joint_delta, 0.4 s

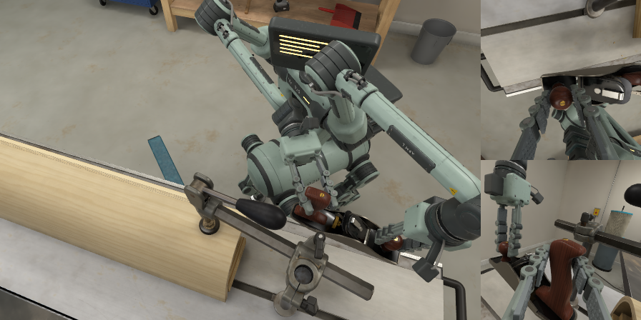R joints 134 -6 -96 104 10 -31 -52, 349 406 252, 26 97 -2, 96 -26 -3, 38. L joints 152 0 88 90 28 101 -46, 245 532 207, 0 -18 -98, 71 -69 13, 35. Torso joints 226. Camera 602 586 826, -22 -50 -83, -90 44 -2

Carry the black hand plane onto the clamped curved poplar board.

R537613487476535641486462 L492434521416526623592465
